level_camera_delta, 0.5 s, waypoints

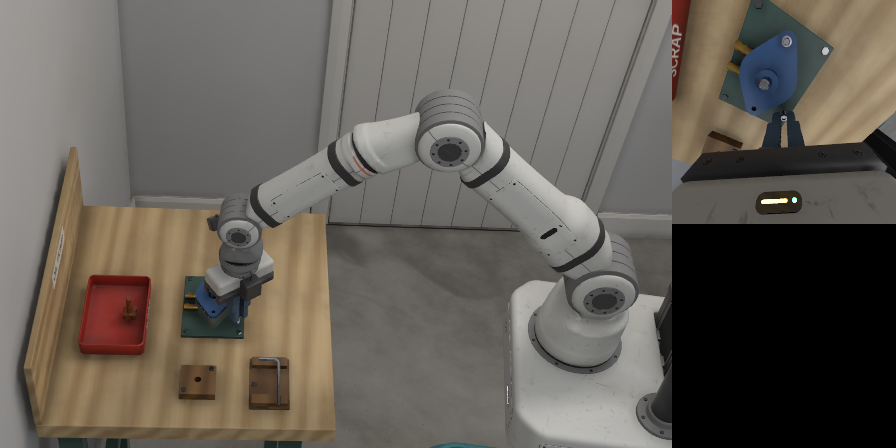R -46 1388 1173, 0 100 0, 80 0 60, 8. Camera 1427, 6 70 71, 100 -9 0

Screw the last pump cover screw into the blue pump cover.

R499482500500496500492
